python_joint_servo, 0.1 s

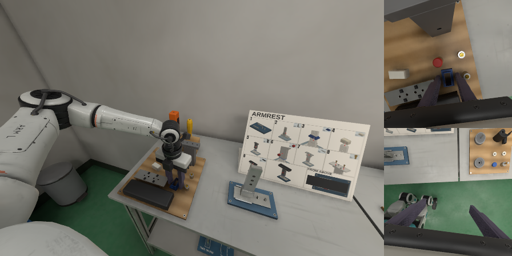R joints -8 115 31 111 -58 100 -148, 344 -375 271, 0 0 -100, 0 -100 0, 128. L joints 105 57 -119 114 -89 71 58, 408 270 14, 0 0 -100, 6 -100 0, 44. Torso joints 317. Base. Head 30 32. Camera 148 44 498, 74 42 -53, 49 -87 0
right.servo_j([-0.134, 2.012, 0.534, 1.937, -1.019, 1.739, -2.577])
right.gripper.move(0.128)
left.servo_j([1.825, 0.999, -2.081, 1.992, -1.558, 1.246, 1.014])
left.gripper.move(0.044)
torso.move(0.317)
base.move(0.000, 0.000, 0.000)
head.move(0.516, 0.557)

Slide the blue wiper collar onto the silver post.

left.gripper.move(0.004)
head.move(0.514, 0.558)
